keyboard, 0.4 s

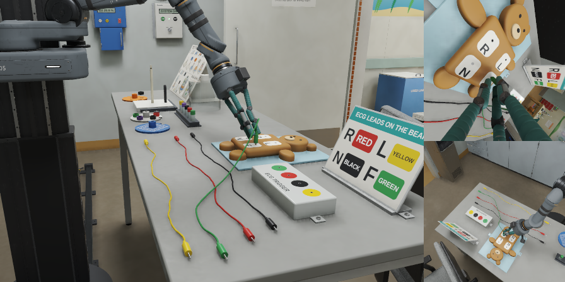R 121 306 1070, 41 81 -43, 90 -27 34, 15. Base. Camera 1232, 0 30 95, 100 0 0

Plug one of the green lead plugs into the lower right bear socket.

> f11 w1 x15
